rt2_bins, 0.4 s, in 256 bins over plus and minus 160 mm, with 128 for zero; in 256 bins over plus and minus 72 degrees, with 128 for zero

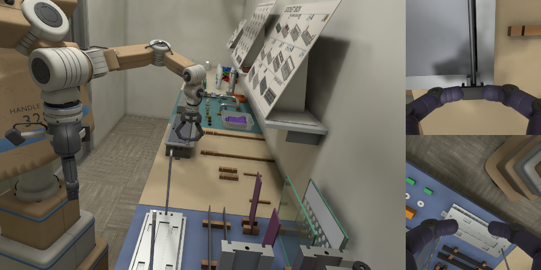R 345 -237 281, 1 -1 -100, -71 70 -1, 33, tips 0 -25 130, 0 24 131. L 370 477 90, -1 0 -100, 97 26 -1, 19, tips 0 18 129, 0 -18 130. Base. Camera 680 -611 627, -20 89 -40, 95 27 12

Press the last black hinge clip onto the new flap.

0 128 128 128 128 128 128 189 128 128 128 128 128 128 128 127 128 128 128 128 245 128 128 128 128 128 128 128 128 128
